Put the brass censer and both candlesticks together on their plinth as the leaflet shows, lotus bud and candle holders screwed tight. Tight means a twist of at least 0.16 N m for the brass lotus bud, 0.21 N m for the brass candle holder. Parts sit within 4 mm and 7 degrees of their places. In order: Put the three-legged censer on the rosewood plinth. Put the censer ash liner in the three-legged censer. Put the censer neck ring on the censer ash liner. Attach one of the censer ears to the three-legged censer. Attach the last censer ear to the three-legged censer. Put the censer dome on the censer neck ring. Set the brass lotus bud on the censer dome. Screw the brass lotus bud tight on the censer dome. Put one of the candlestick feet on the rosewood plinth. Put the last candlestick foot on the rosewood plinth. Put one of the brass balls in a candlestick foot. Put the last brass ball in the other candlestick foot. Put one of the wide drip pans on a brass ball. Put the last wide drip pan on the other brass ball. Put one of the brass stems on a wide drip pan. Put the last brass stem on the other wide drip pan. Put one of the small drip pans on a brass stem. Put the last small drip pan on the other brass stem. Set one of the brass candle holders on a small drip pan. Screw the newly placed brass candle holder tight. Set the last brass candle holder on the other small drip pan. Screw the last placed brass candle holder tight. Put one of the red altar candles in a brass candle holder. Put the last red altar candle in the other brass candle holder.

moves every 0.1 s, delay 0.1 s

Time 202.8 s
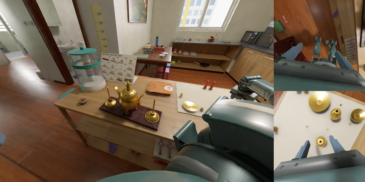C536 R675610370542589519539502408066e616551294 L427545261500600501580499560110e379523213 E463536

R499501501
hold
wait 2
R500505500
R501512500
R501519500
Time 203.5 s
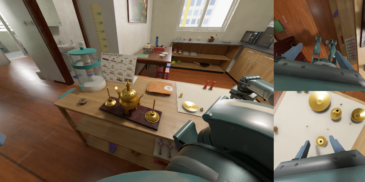C536 R675611370542589519539502408066e616551294 L427545261500600501580499560110e379523213 E463536

R500523500500501500500
R500522500
R500519500
R500514500
R500510500
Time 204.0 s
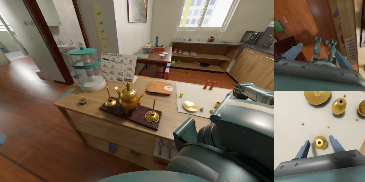C536 R675622370543588519538501407066e614554298 L427545261500600501580499560110e379523213 E463536

hold
hold
hold
R500500500500500500473
hold
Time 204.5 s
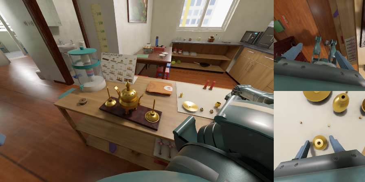C536 R675625370543589519538502407066e614555299 L427545261500600501580499560110e379523213 E463536

hold
hold
hold
hold
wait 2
R500493500
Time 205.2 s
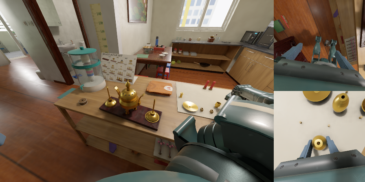C536 R675625370543589519538502407045e613555299 L427545261500600501580499560110e379523213 E463536

R499486500
R492477501e506494487
R484471503500499500500e507492482
R468470506500497500500e508491481
R452474509500496500500e507492483
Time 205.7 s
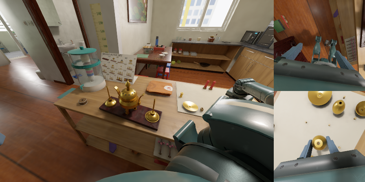C536 R670614371542589519539501408045e616551293 L427544261500600501580499560110e379523213 E463536

R445480510500496500500e504495487
R443484510500496500500
R441485511500496500500
R442485510499496500500
R441485511499496501500e497500511
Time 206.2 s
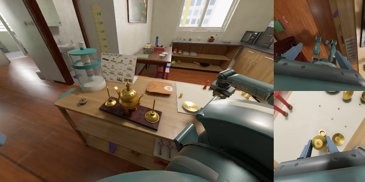C536 R639603376542588523547501411045e618548287 L427545261500600501580499560110e379524213 E463536

R441485511500495501500
R440485511500495501500
R441485511499496500500
R440485511500496500500
R441485511500496501500
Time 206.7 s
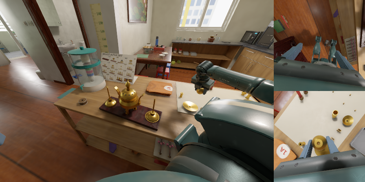C536 R607594381540588526554501416045e616546296 L427545261500600501580499560110e379523213 E463536

R442484511500496501500
R441484510500496500500
R441485507500496500500
R441485505499496500500
R442484503500496500500
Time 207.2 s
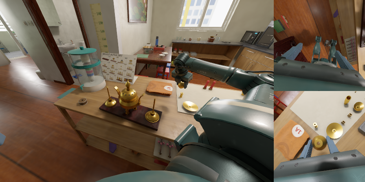C536 R574585385537588529560501420045e606543313 L427545261500600501580499560110e379523213 E463536

R442484501500496500500
R442485499500496500500
R442485498500496500500e467490527
R442484497500495500500e464486526
R442483496500495500500
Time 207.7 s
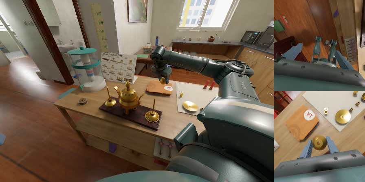C536 R541577385535588532566501425045e590540329 L427545261500600501580499560110e379523213 E463536

R442485495500495501500
R441485494500495501500
R441485493500496500500e454479515
R441485493500496500500e453467509
R442484494500495501500e452462503
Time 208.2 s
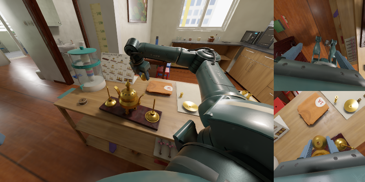C536 R509568381532588535573501431045e566531341 L427544261500600501580499560110e379523213 E463536

R442484493500495501500e450470500
R442484493500496500500e447474496
R441485493501496500500e446481493
R441484493501496501500e446489491
R442485493500495500500
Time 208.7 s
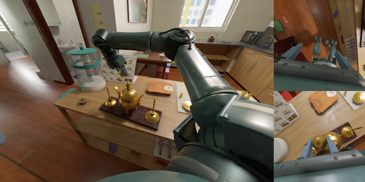C536 R476560376529588537578501437045e537516340 L427545261500600501580499560110e379523213 E463536

R442484493500495500500
R443488493501496501500
R452505495501496501500
R465524497500497500500
R483540499
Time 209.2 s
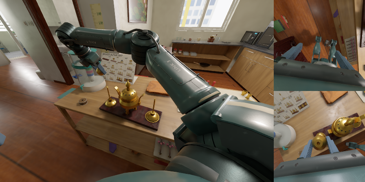C536 R447558372526589539582500443045e506516330 L427545261500600501580499560110e379523213 E463536

R495547500
R501538501
R501525500
R500511500
R500503500
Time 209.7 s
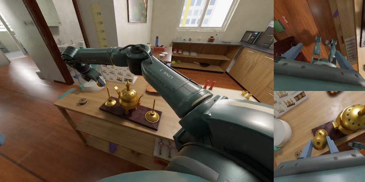C536 R444577372526589539583500444045e502526331 L427545261500600501580499560110e379523213 E463536

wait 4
R501499499
hold
hold
R500499500
hold
R501499501
R504500505
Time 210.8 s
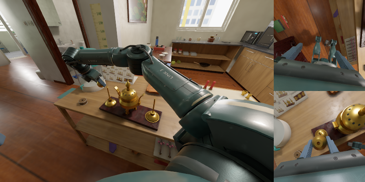C536 R444577372526589539583500444045e503526332 L427545261500600501580499560110e379523213 E463536

R507502511
R510503516
R512504518501500500500
R509506513
R504507505
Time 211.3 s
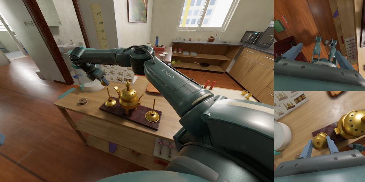C536 R448578379526588539583501444045e506527334 L427545261500600501580499560110e379523213 E463536

R501504502
hold
hold
hold
R500502499
R500504499
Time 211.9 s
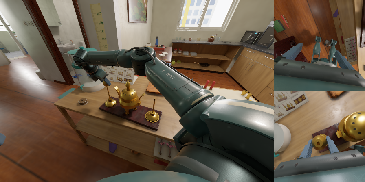C536 R449580380526588539583501444045e506528334 L427545261500600501580499560110e379523213 E463536

R500505500
R500505500
R500506499
R500507500
R500507500
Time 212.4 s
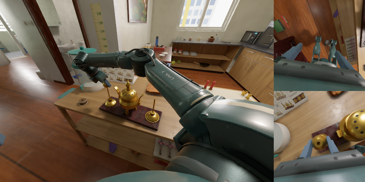C536 R449583380526588539583501444045e506530334 L427545261500600501580499560110e379523213 E463536

R500506500
R500503500
hold
hold
R500505500
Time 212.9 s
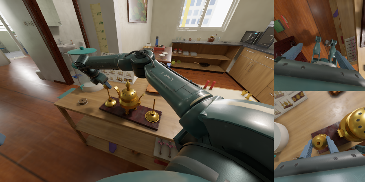C536 R449586380526588539583501444045e506531335 L427545261500600501580499560110e379523213 E463536

R500513500
R500520500
R500523499
R500524499
R500524500
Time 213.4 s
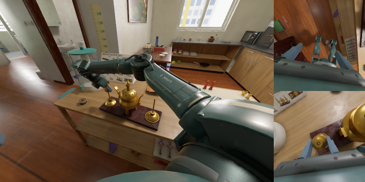C536 R449594380526588539583501444045e506535335 L427545261500600501580499560110e379523213 E463536

R500524500
R500524500
R500519500
R500514499
R500510499
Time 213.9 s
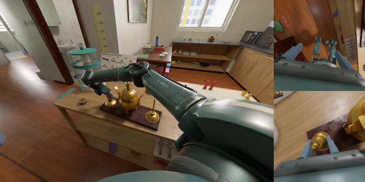C536 R449607380526588539583501444045e505542335 L427545261500600501580499560110e379523213 E463536

R500507500
hold
hold
hold
R500501500499499500514
R500500500499499500513
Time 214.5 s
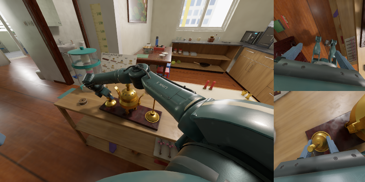C536 R449610380526588539583501444045e504544335 L427545261500600501580499560110e379523213 E463536

R500500500500500500500
hold
hold
hold
hold
R499491500
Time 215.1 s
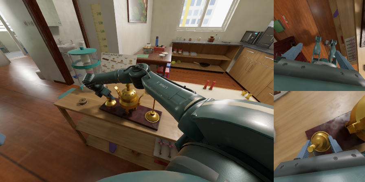C536 R449610380525589539583501444058e504544335 L427545261500600501580499560110e379523213 E463536

R499482500
R500472500
R501464500
R500455500
R500449500
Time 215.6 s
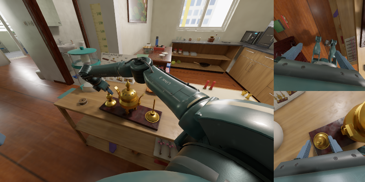C536 R449596380525588539583501444058e506537335 L427545261500600501580499560110e379523213 E463536

R500446500
R501447500
R503447500
R509452501500501500508
R529472503500502500500e527478506
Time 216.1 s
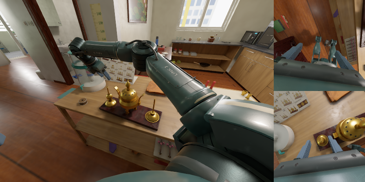C536 R450566380525589539583501444059e507523333 L427545261500600501580499560110e379523213 E463536

R548494504501504499500e549486515
R558509504501505499500
R558516504501505499500
R558518504501505499500
R558518504501504499500
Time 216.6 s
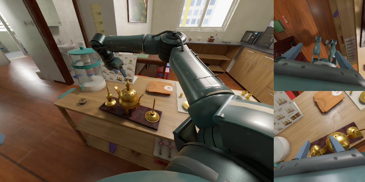C536 R477565382529587539579502438066e531517340 L427544261500600501580499560110e379523213 E463536

R559518504500504498500
R558518503500505498500
R557518503501505499500
R557517504501505499500
R557517504500505499500
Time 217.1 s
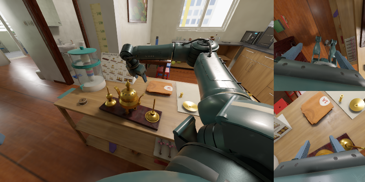C536 R510575385534586539573502432066e560523341 L427544261500600501580499560110e379523213 E463536

R557517504500504499500e543513486
R557517503501504498500e541512483
R557517503501505498500
R556517504501505499500
R558517504501505499500
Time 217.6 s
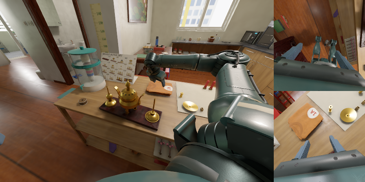C536 R541584388539585537567501426066e584531333 L427544261500600501580499560110e379523213 E463536

R558517503501504499500
R557517504501504498500
R556517504501504498500
R557517503501504499500
R558517503501505499500
